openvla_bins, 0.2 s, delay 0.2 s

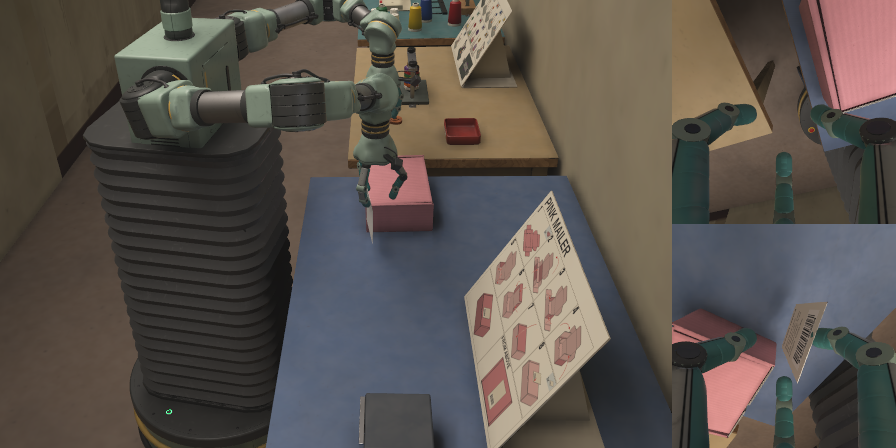R 88 -68 1632, 3 84 54, -100 0 5, 59, tips 0 -38 146, 32 18 147, -33 19 147. L 126 -287 1953, 3 84 54, 14 53 -84, 59, tips 0 37 147, 33 -19 146, -33 -19 147. Base. Camera 980, -4 -84 -54

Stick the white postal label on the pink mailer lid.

131 103 123 126 135 123 107 128 128 128 128 128 128 128 128 128 136 133 122 110 139 137 41 128 124 128 123 131 128 133 130 128 128 128 128
